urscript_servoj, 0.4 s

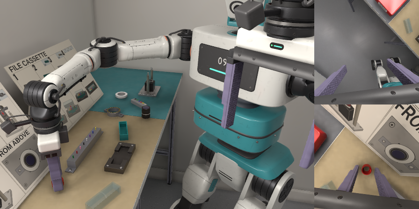R joints 91 21 -96 56 -86 85 -126, 604 -178 885, 0 0 -100, -32 -95 0, 50. L joints -29 134 56 96 130 -100 42, 399 267 1169, 0 0 -100, 0 -100 0, 128. Torso joints 341. Base. Camera 766 431 1404, -58 -68 -44, -77 64 2
servoj([1.5802, 0.3592, -1.6797, 0.9688, -1.5036, 1.4899, -2.2047]) # right
rq_move(155) # right
servoj([-0.5022, 2.3460, 0.9773, 1.6802, 2.2753, -1.7523, 0.7299]) # left
rq_move(0) # left
set_torso([0.341])
set_base([0.000, 0.000, 0.0000])

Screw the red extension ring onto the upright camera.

rq_move(254) # right
set_base([0.000, 0.000, 0.0001])
